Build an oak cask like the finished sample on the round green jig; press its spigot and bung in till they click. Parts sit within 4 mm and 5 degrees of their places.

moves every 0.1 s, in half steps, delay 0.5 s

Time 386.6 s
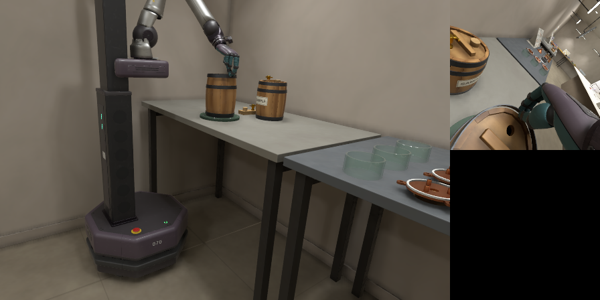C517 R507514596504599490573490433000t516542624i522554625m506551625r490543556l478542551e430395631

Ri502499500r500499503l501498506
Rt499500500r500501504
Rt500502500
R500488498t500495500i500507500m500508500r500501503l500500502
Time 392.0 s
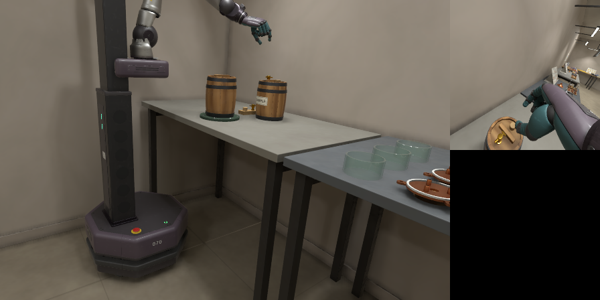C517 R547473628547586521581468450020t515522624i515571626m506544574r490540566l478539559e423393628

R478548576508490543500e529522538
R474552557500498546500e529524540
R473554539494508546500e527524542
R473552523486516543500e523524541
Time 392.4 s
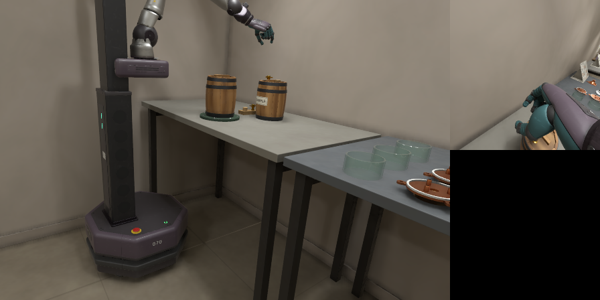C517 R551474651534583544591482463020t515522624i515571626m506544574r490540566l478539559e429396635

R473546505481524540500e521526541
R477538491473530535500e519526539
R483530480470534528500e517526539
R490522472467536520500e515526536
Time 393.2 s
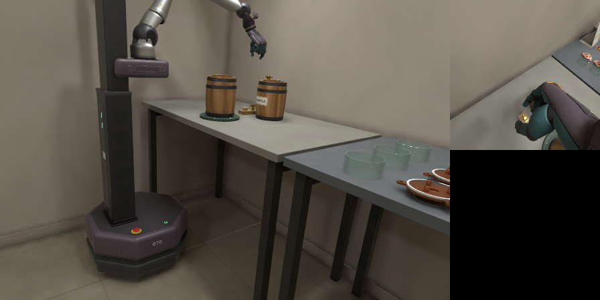C517 R542491666493592538584526452020t515522624i515571626m506544574r490540566l478539559e438404649

R504486472474528495500e507518523
R503486476477524493500e506516519
R504486482483518494500e506514515
R502490486487514494500e504510513
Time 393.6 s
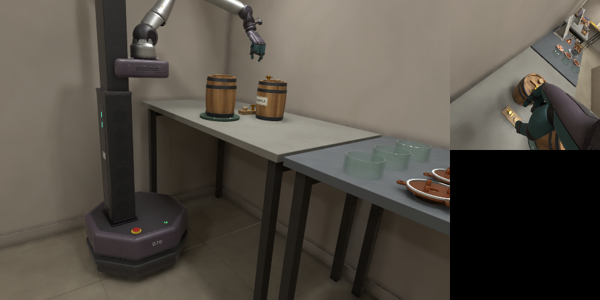C517 R541494660492598520569520430020t515522624i515571626m506544574r490540566l478539559e440408655

R501492490491508495500e503506508
hold
R499498496
hold
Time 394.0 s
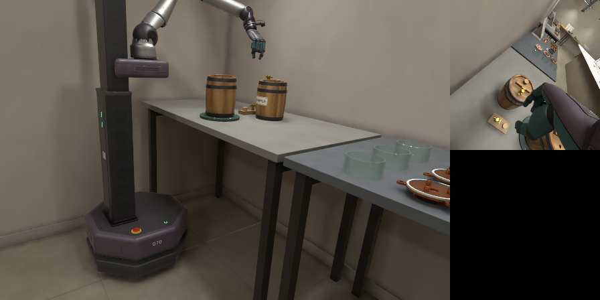C517 R542491655498600505556506417020t515522624i515571626m506544574r490540566l478539559e441411659

hold
R498522498
R498548498
R498586498
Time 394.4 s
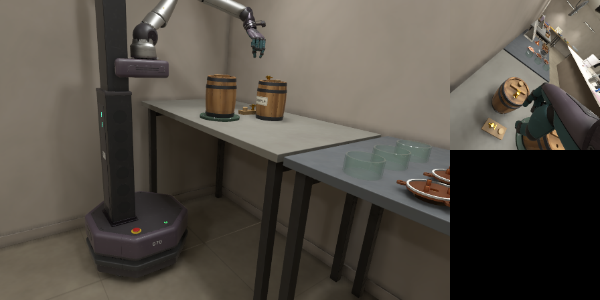C517 R542490653500600500552500414020t515522624i515571626m506544574r490540566l478539559e441412661

R498612498
R498632498502502500500
R498640498
R499642496
R496644497500500500500
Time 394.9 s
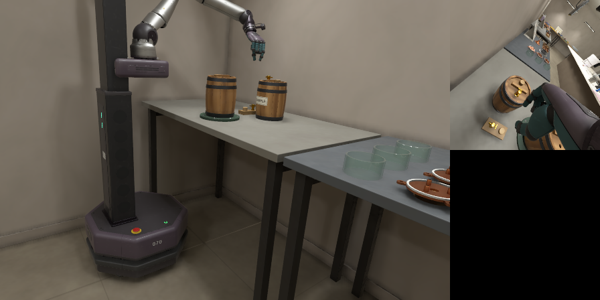C517 R542496653500600500552500414020t515522624i515571626m506544574r490540566l478539559e442413662

R496638497
R496626497
R498600498
R498574498
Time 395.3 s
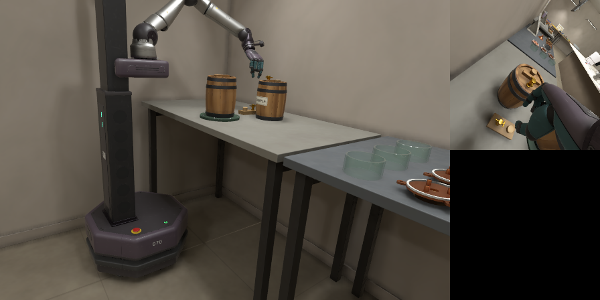C517 R542519653500600500551500414020t515522624i515571626m506544574r490540566l478539559e448422667

R498540498
R498516498
hold
hold
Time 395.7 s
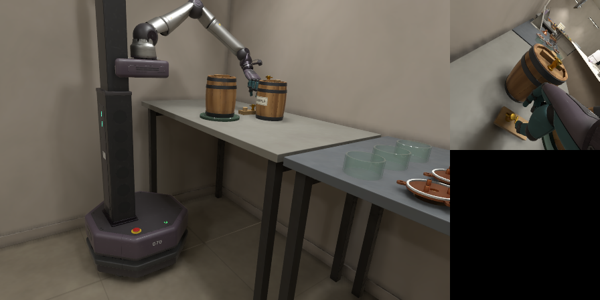C517 R542544653499600500551500414020t515522624i515571626m506544574r490540566l478539559e455435674

R498516500t500505500i500494500
R498532500
R498544500i500493499
R500540498t500504500i501493499
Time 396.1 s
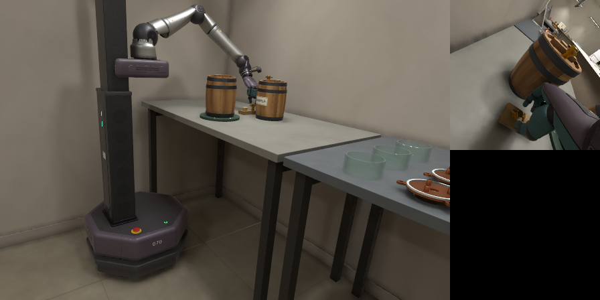C517 R541551653500600500551500414020t515522624i515571626m506544574r490540566l478539559e457442676

R500526498i501494500
Rt499503500
Rt500504500i500496500
Ri500501500
Rt500504500i499502500
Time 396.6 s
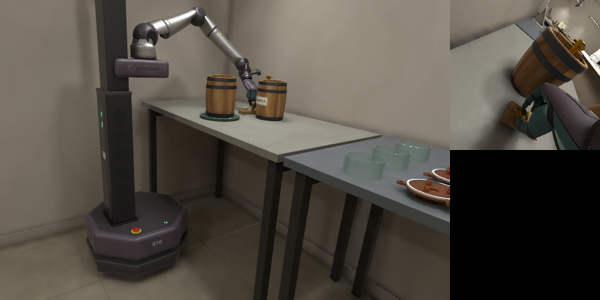C517 R541556653500600500551500414013t515527624i515566626m506544574r490540566l478539559e458445677

Rt500504500
Rt500504500
R498498498t500504500
R498488498t500502499i501496499m500500499r500500499
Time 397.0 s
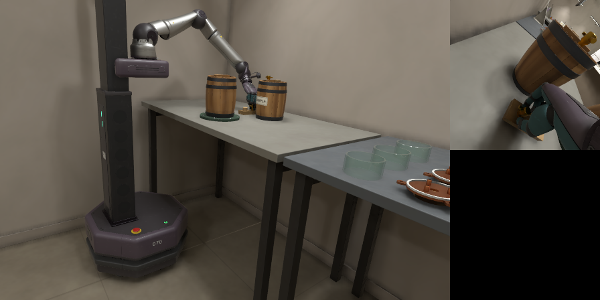C517 R541559653500600500551500414007t515530624i516560626m506544574r490540566l478539559e459448677

R499474496t500505498i501491498m500500497r500500498l501500499
R501450496t500505498r500500497l501500497
R498432498t500508498i501491498m500500497r500500497
R498420498t501510497i501491497m500500497r500500497
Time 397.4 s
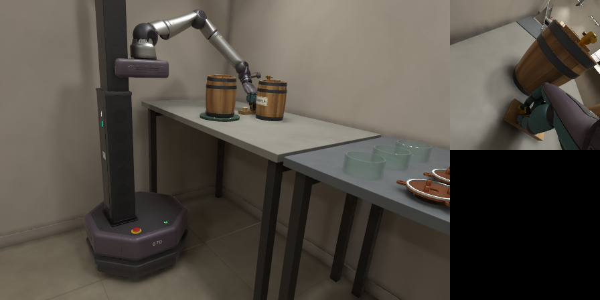C517 R541559653500600500551500414004t515534624i515562626m506544575r490540566l478539559e459448677

R498424500t502511497i502490497m500500497r500500497l500500498
R498448498t502512496i502489496m500500497r500500497l501501498
R500474498m500500497r500500497l501501498
Rm500500497r500500497l500501498
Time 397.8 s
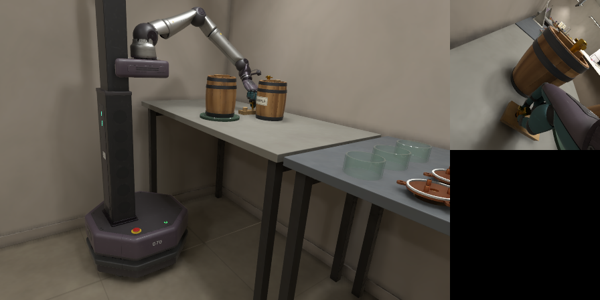C517 R542554653500600500551500414002t515535624i516559625m506544572r490540564l479539557e458445677

R500498498
Rt501511497m500500497r500501498l500500498
hold
hold
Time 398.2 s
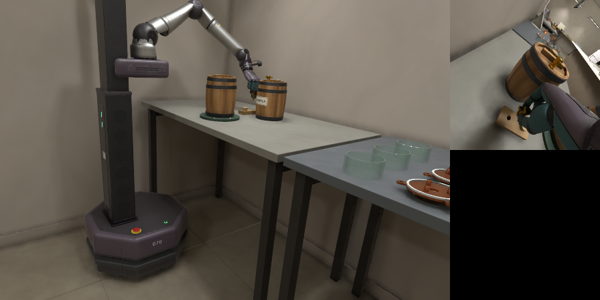C517 R541542653500600500551500414001t515535624i516559625m506544569r490540561l479540555e455436675

R498470498t502520493i503481493r499502499l500501500
R498438498t502521492i503480492m500500501r499502500e488460480
R500394498t503522491i504479491r499501501l500500501e476438469
R500368498t503522491i504477490m500500502
R500348498t504523490i503476489
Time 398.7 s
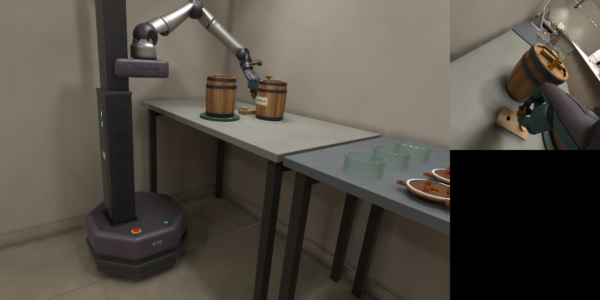C517 R541542653500600500551500414001t515536624i516559625m506544565r491541558l479540552e455436674

R498344498t507522490i496477488
R493362493500494502500t512523490i500476488
R484392486500486502500t513527488
R464434469500468500500t512529487m500500499
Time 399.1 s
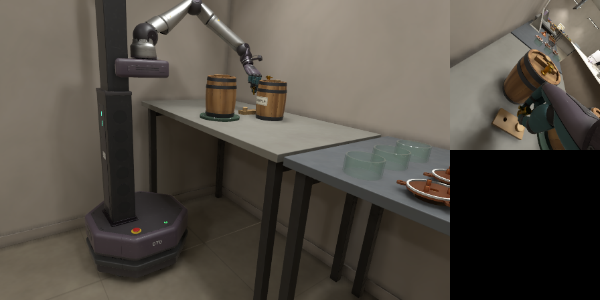C517 R541533653500600500551500414000t515537624i518559626m506544565r490542558l478541552e452430672

R441472456500448498500
R421496441498430498500t507531486i505473487
R408508431498418498500i506472486r500500499l500501500
R400512428498412498500t502531485i506470485
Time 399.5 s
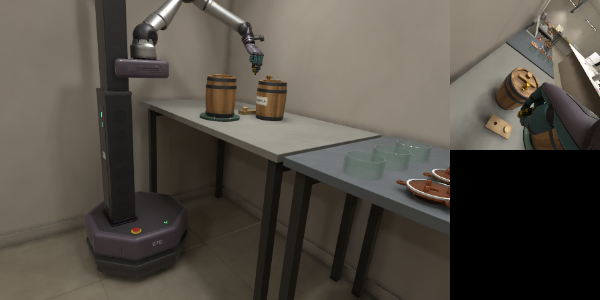C517 R541506653500600500552500415000t510536623i516557625m506544566r490542558l478540553e444417665

R402514431500414498500i506468483m500500499l500501499
R424510448500432498500t501531484i507468482r500501499
R450506463500454498500t500532483i507467481
R469502478500470498500t500532484i507467482m500500499
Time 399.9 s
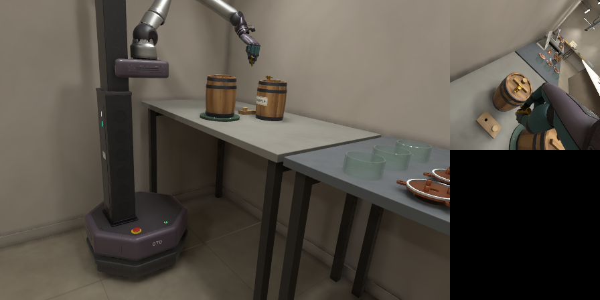C517 R533498646500600500574500432000t519537624i516558625m506544565r490542558l478540553e432404654

R472502480500476498500t499525489i505474487m500501498r500501498l500500499
R472502480500478498500t498517493i503481492
R472502480500478500500t498517494i503482493
R474502480500478500500
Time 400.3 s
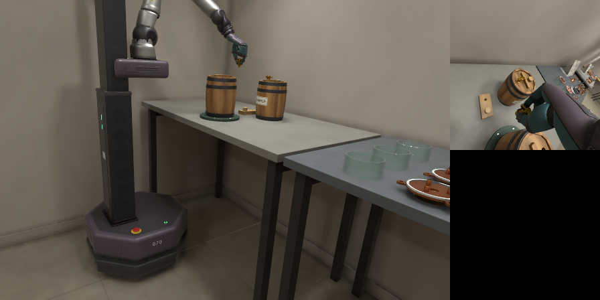C517 R516500634502600500597498477000t520538624i516558625m507544565r490542557l478542552e419393633

R474502480500476500500
R474502480500476500500
R475502479500478500500
R476502481500478498500
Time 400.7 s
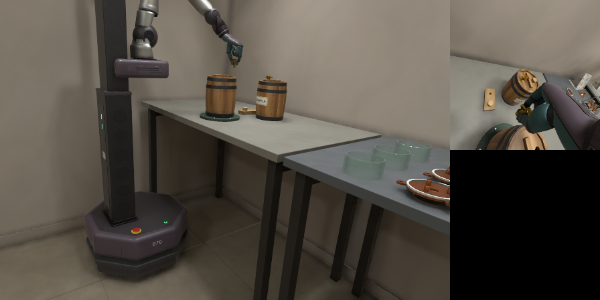C517 R511501631503600500600497495000t519537624i516559625m507545563r490543556l478542551e415391624

R476502481500478498500
R476502481500478498500
R476500481500478498500
R476502483502478500500
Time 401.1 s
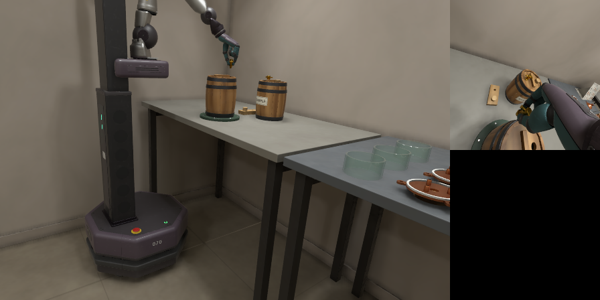C517 R506501627503600500600497509000t517537624i516559625m507545563r490543556l478542551e413391617

R474502480502476500500
R465510473502466498500
R454520464500456498500
R460536468500462498500
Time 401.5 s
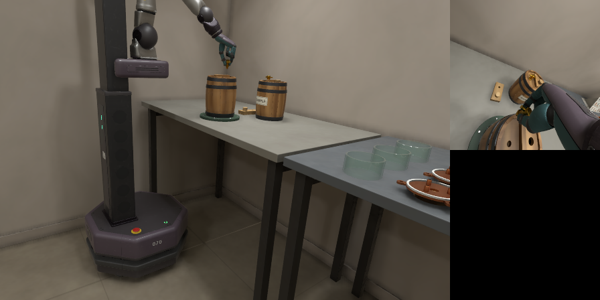C517 R502502624504600501597496522000t517537624i516559625m507545563r490543556l478542551e410390613

R472548480500476498500e541504467
R487540490
R494522497500496500500
hold
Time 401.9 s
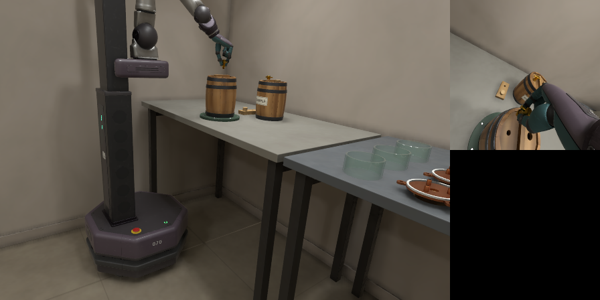C517 R497503621504600502593496537000t517537624i516559625m507545563r490543556l478542551e408390613

hold
hold
R500506500493482493500t500518493i504481492
R498512502490466487500
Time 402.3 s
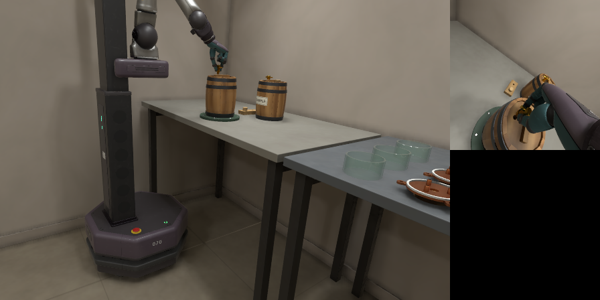C517 R491510617505600503585494553000t517537624i516559625m507545563r490543556l478542551e414391608

R496516501491468489500
R498512502
R498510500498494498500
R498506500t506517493
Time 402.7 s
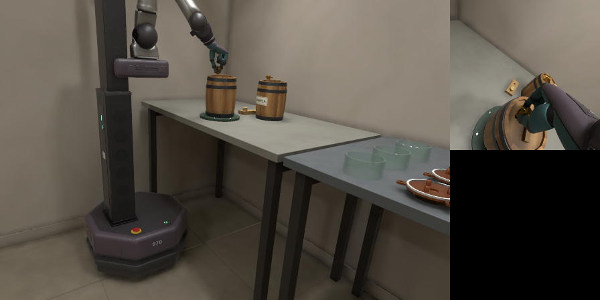C517 R491511617505600503584494554000t517537624i516559625m507545563r490543556l478542551e414391607

R498506500t508521491i500478490
R498506500t509525489i501475488
Rt510529487i502471485
Rt511532484i504468482
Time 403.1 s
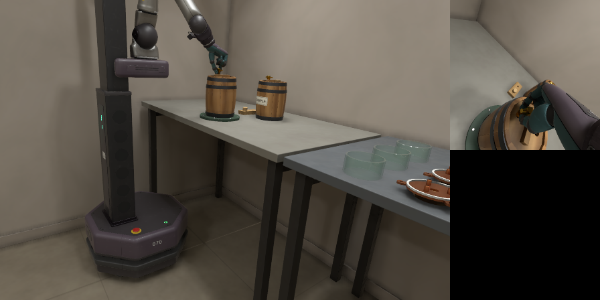C517 R491513617510599500574493567000t512538624i520558625m507545563r490543556l478542551e417392604

Rt512536480i506466480
R498504500500502502500t513538478i507465479
R498502500500512502500
R498500500500520500500t513537479
